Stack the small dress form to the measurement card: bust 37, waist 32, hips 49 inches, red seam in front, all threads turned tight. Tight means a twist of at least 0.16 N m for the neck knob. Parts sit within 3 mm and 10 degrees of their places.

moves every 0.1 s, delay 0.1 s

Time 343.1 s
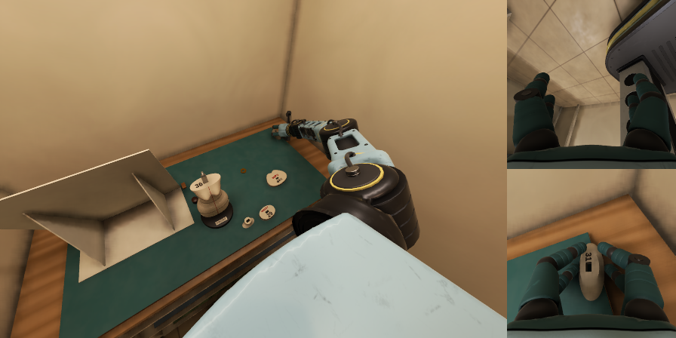C552 R534651441465560572594520528011t519488631i519515631m481528631r481473632e559577337 L475745155538590480507519598112t519566631i519434631m481434631r481566631e451620173 E454550

Rt500501500i500498500r500502499
R500497499t500502499i500496498m500494499r500507498
R500495499
R500491499t500503499i500497499m500494499r500507499
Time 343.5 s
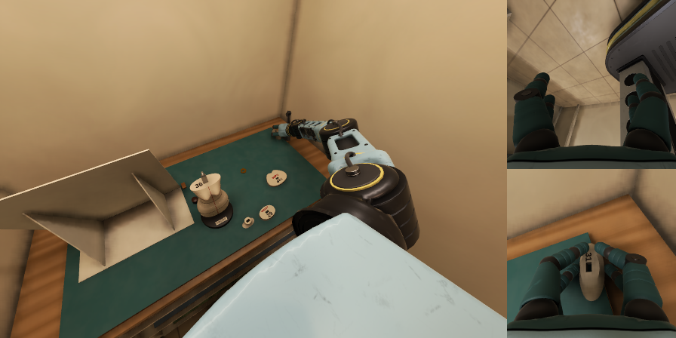C552 R534650441465560572594520528004t519490630i519511630m481527631r481475631e560577337 L475745155538590480507519598112t519566631i519434631m481434631r481566631e451620172 E454550

R500487499
R499485499
R500485498
hold
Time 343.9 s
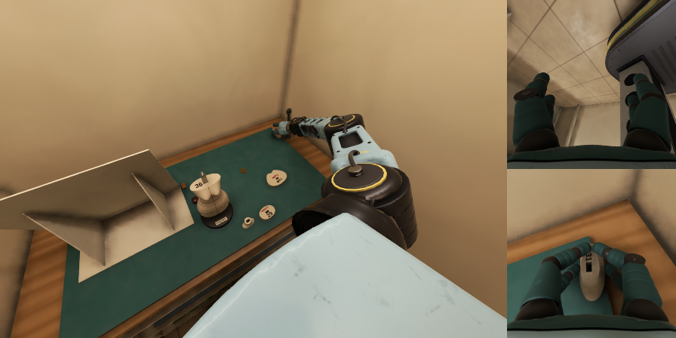C552 R533647441465560572594520528001t519492630i519509630m481527631r481475631e562574337 L475745155538590480507519598112t519566631i519434631m481434631r481566631e451620173 E454550

hold
R500497499
hold
hold
hold
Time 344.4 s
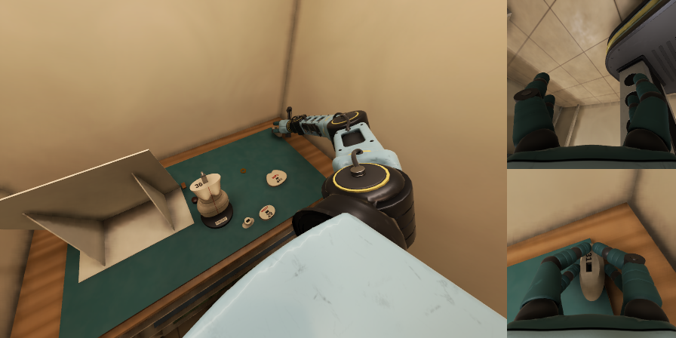C552 R534645441466560572594520528000t519492630i519509630m481527631r481475631e563572337 L475745155538590480507519598112t519566631i519434631m481434631r481566631e451620172 E454550

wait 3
R498490495500496500500
R495481491500491500500
R490467482501485500500
R484459472500481500500
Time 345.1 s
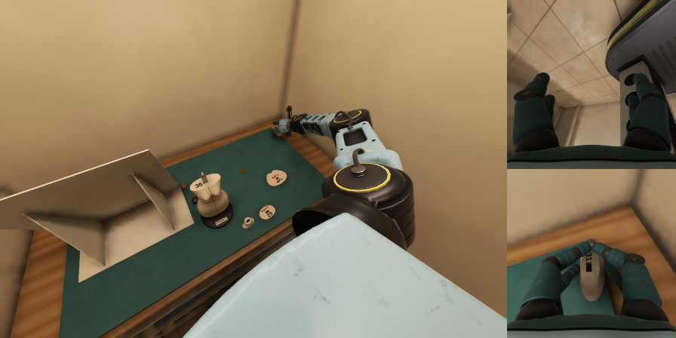C552 R533642440462560570592520533000t519492630i519509630m481527631r481475631e567568337 L475745155538590480507519598112t519566631i519434631m481434631r481566631e451620172 E454550

R479453463500479500500
R476452457500479500500
R474453453500479501500
R472454451500479501500
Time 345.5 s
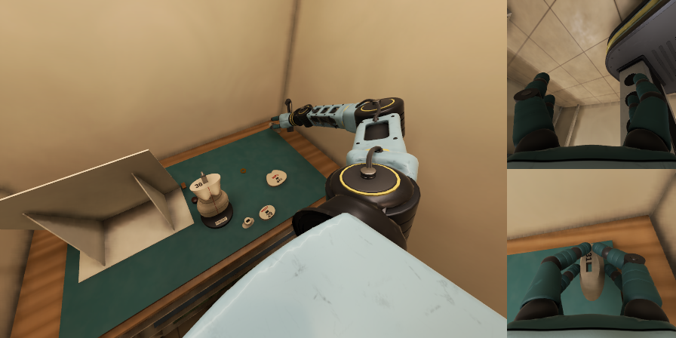C552 R526628429448560561583519552000t519492630i519509630m481527631r481475631e579558331 L475745155538590480507519598112t519566631i519434631m481434631r481566631e451620173 E454550

R470455450500479501500
R469456449500479500500
R469458448500479500500
R469460448499479500500
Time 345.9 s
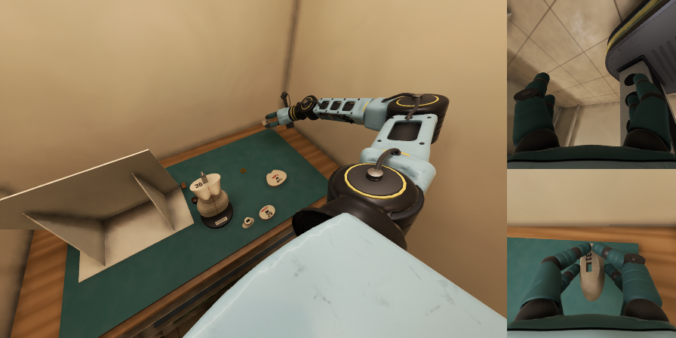C552 R517615413436560548569519569000t519492630i519509630m481527631r481475631e588554324 L475745155538590480507519598112t519566631i519434631m481434631r481566631e451620173 E454550

R468463447499479500500
R468464446499478500500
R467466445500478500500e510498488
R467467444500478500500
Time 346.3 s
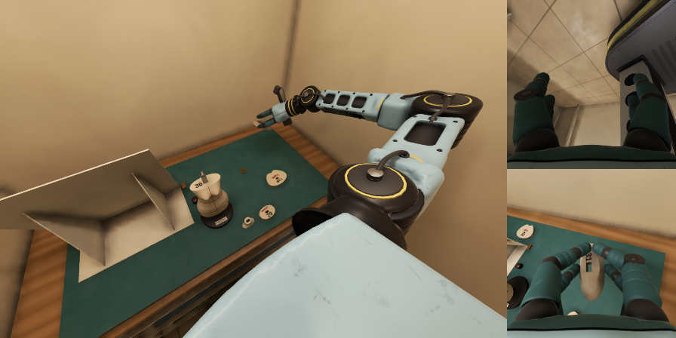C552 R508604399428560534555519582000t519492630i519509630m481527631r481475631e591551320 L475745156538590480507519598112t519566631i519434631m481434631r481566631e451620173 E454550

R466469444500479500500
R466471443499478500500
R465473443499478501500
R465475442499478501500
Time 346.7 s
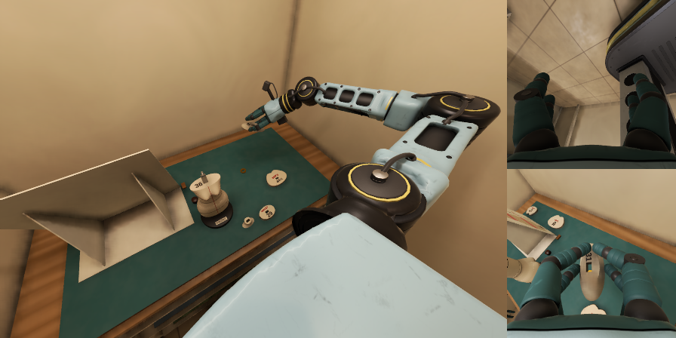C552 R498594381422561517535519592000t519492630i519509630m481527631r481475631e593551318 L475745156538590480507518598112t519566631i519434631m481434631r481566631e451620172 E454550

R465477441500478501500
R464479441500477500500
R464482440500476500500
R464484440500476500500
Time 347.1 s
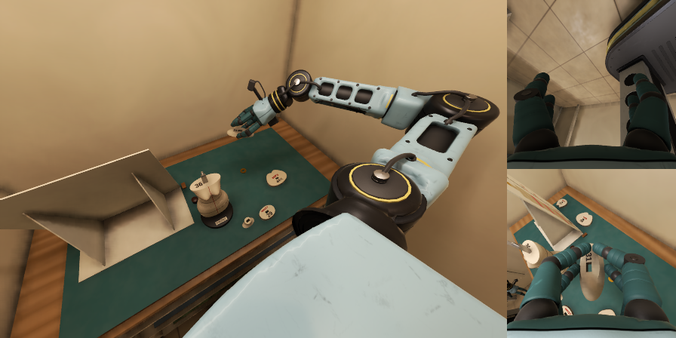C552 R487587362420560498512519597000t519492630i519509630m481527631r481475631e593551319 L475745156538590480507518598112t519566631i519434631m481434631r481566631e451620173 E454550

R464487439499476500500
R464490440499475500500
R465493441499475500500
R467497445500475500500
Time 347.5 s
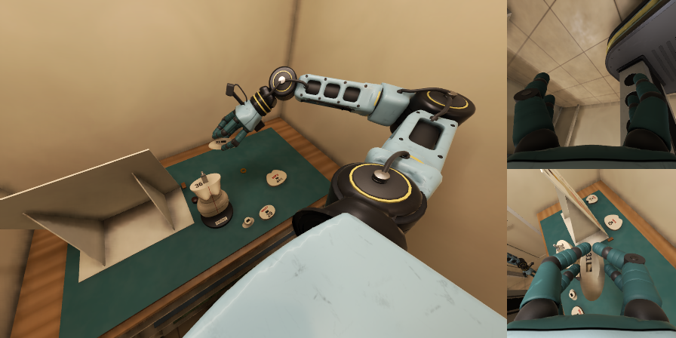C552 R474583340425561474483519597000t519492630i519509630m481527631r481475631e585552327 L475745156538590480507518598112t519566631i519434631m481434631r481566631e451620173 E454550

R472501452500476501500
R477504460500478501500
R484507472500481501500
R490507482500486500500
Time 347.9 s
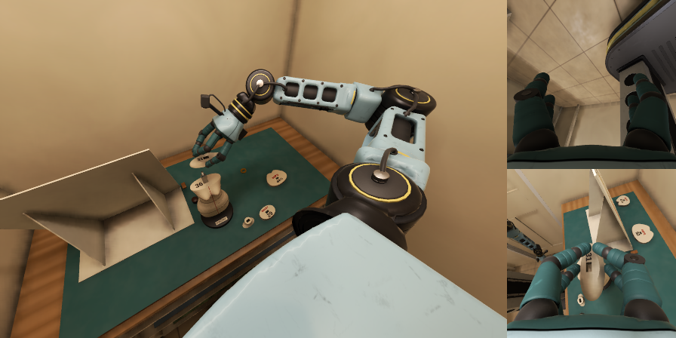C552 R466583326433561458461519590000t519492630i519509630m481527631r481475631e578554333 L475745156538590480507518598112t519566631i519434631m481434631r481566631e451620173 E454550

R496505491500491500500
hold
R500500498
hold
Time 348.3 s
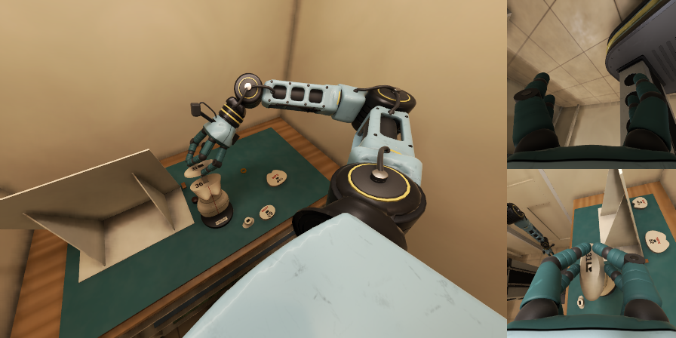C552 R464585322438560450450519584000t519492630i519509630m481527631r481475631e573556336 L475745155539590480507519598112t519566631i519434631m481434631r481566631e451620172 E454550

hold
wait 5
R501500497
R501501496
R501502496
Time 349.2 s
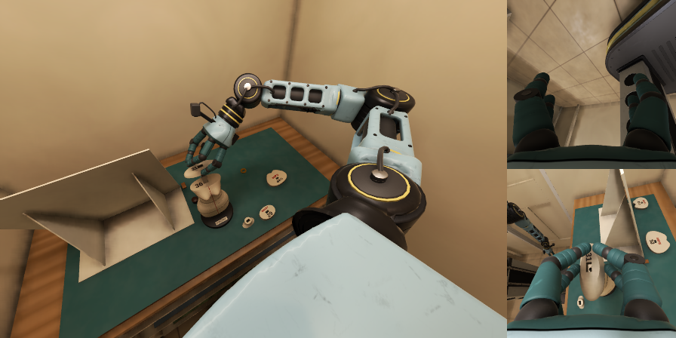C552 R464585321438560449450519584000t519492630i519509630m481527631r481475631e573556336 L475745156538590480507518598112t519566631i519434631m481434631r481566631e451620172 E454550

R500503497
R500503499
R500503499
R500506499
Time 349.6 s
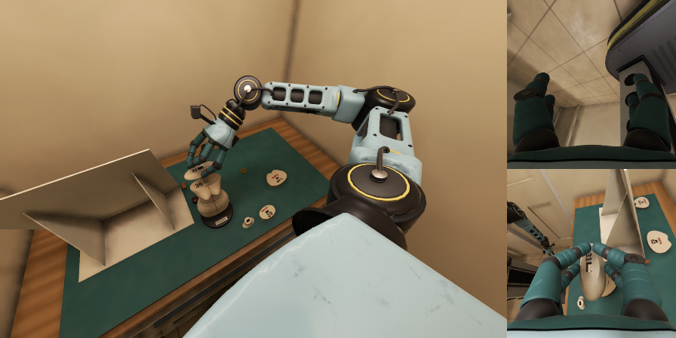C552 R464586321438560449449519584000t519492630i519509630m481527631r481475631e573556336 L475745156538590480507518598112t519566631i519434631m481434631r481566631e451620172 E454550

R501509499
R501511499e500498500
R501511499
R500511499
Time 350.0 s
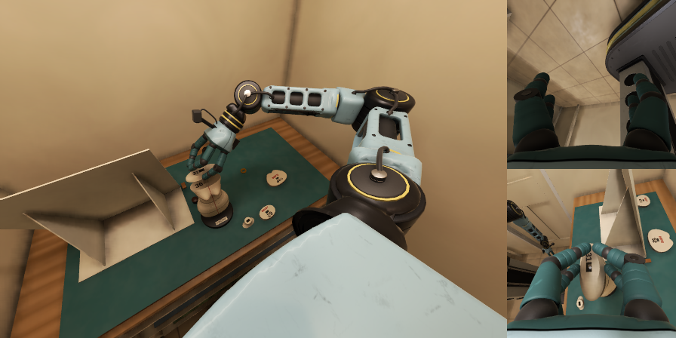C552 R464589321439560449449519584000t519492630i519509630m481527631r481475631e573556336 L475745155538590480507519598112t519566631i519434631m481434631r481566631e451620173 E454550

R500512499
R500515499
R500517499
R501518499
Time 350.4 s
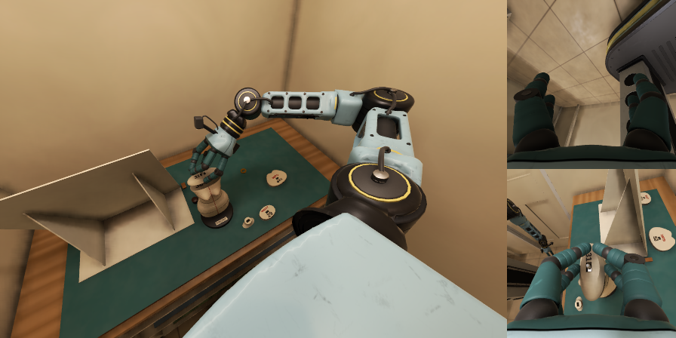C552 R464593321438560449449519584000t519492630i519509630m481527631r481475631e573556336 L475746156538590480507519598112t519566631i519434631m481434631r481566631e451620173 E454550

R501515499t500499500
Rt500493501i500506501m500498499r500502499
Rt500482502i500517502m500503500r500495500
R500500499t500476501i500524501m500507500r500491500
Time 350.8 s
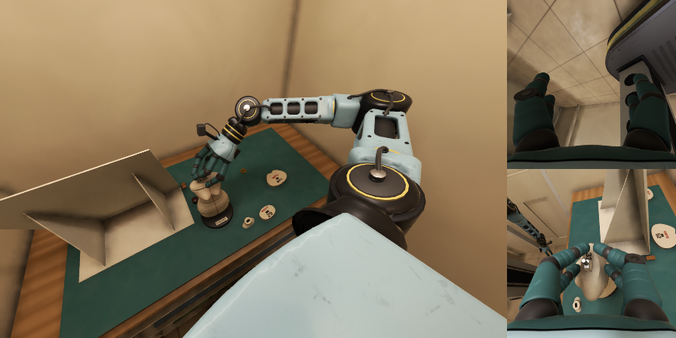C552 R464598321438560449449519584013t519485631i519514631m481528631r481474631e573557336 L475746156538590480507519598112t519566631i519434631m481434631r481566631e452620173 E454550

Rt500480500i500520500m500508500r500490500
Rm500506500r500493500
Ri500506500m500503500r500497500
Rt500499500
